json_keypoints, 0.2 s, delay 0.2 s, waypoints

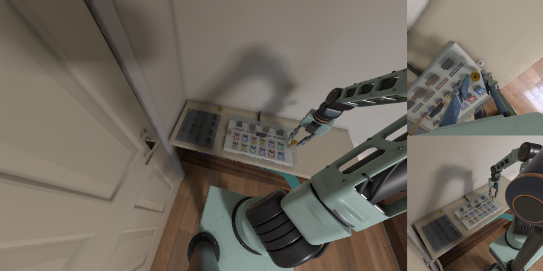R 466 -202 95, 0 0 -100, -46 -89 0, 35. Base. Camera -13 155 702, 52 15 -84, 28 -96 0
{"arm": {"points": [466.2, -201.5, 215.0, 479.1, -177.2, 95.0, 453.7, -226.5, 95.1]}, "base": [0.0, 0.0, 0.000]}

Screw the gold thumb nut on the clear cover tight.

{"arm": {"points": [465.2, -201.6, 214.5, 473.3, -182.6, 94.5, 457.2, -220.1, 94.4]}, "base": [-0.1, -0.1, 0.000]}
